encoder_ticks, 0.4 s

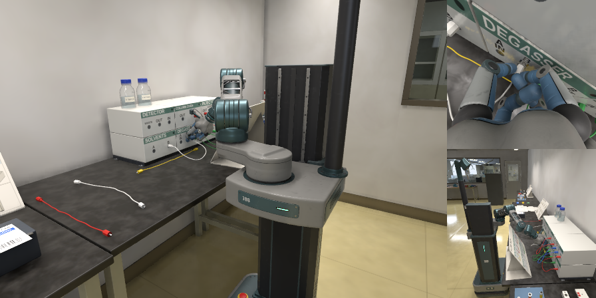R joints 106 43 59 69 -45 26 73, -327 -626 867, 13 -67 -73, -96 10 -26, 0, tips 0 -26 159, 4 0 151, 0 -13 138, 23 0 98. Torso joints 576. Base. Camera 811 331 1250, -80 -53 -29, -55 84 -2
3249,2537,2720,2828,1534,2344,2879,0,0,-26,159,4,0,151,0,-13,138,23,0,98,576,0,0,2048

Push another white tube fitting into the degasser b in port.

3244,2547,2713,2842,1533,2340,2872,0,0,3,144,-10,0,141,0,-6,144,23,0,98,576,0,0,2048
